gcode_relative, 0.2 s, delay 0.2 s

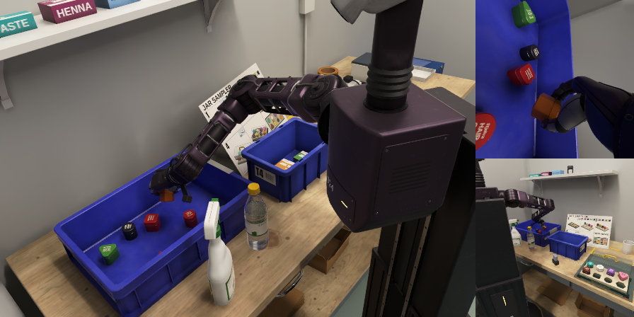R 469 -460 108, -8 -54 -84, 97 -23 5, 36, tips 13 14 105, 20 63 105, 5 62 105, -8 35 47, -18 34 43. Base. Camera 381 502 846, -12 -81 -57, -97 21 -9

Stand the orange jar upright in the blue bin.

G91 G1 X-9.5 Y-6.5 Z-25.1 A-4.7 B0.7 C4.7 S21.2
